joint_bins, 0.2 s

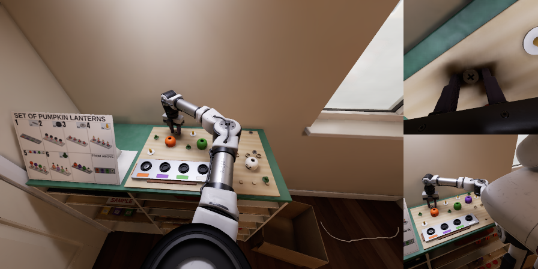R joints 25 90 -92 67 -90 88 -109, 874 90 901, 1 -1 -100, -49 -87 0, 36. Torso joints 652. Base. Camera 253 -8 1448, 73 -7 -68, -9 -100 0

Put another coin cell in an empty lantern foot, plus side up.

128 128 128 128 128 128 128 31 128 128 128 128
